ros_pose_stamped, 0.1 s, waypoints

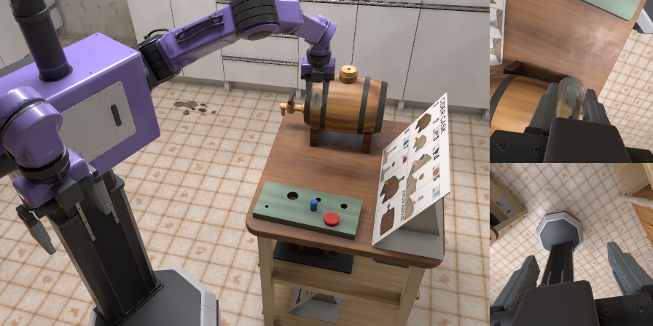R 381 -185 535, 0 0 -100, 0 -100 0, 94. L 274 632 281, 0 -1 -100, -84 -54 0, 37. Base. Camera 934 -327 1098, -53 51 -68, 74 67 -7
right_pose: {position: {x: 0.3811, y: -0.1855, z: 0.5355}, orientation: {x: -1.000, y: -0.001, z: -0.001, w: 0.001}}
right_gripper: {position: 0.0940}
left_pose: {position: {x: 0.2740, y: 0.6318, z: 0.2808}, orientation: {x: 0.879, y: -0.477, z: 0.001, w: 0.002}}
left_gripper: {position: 0.0366}
base: {forward: 0.0000, left: 0.0000, turn_left: 0.000}

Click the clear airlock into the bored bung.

right_pose: {position: {x: 0.3808, y: -0.1843, z: 0.5356}, orientation: {x: -1.000, y: -0.001, z: -0.001, w: 0.000}}
left_pose: {position: {x: 0.2660, y: 0.7737, z: 0.3408}, orientation: {x: 0.880, y: -0.474, z: -0.003, w: -0.001}}
left_gripper: {position: 0.0266}
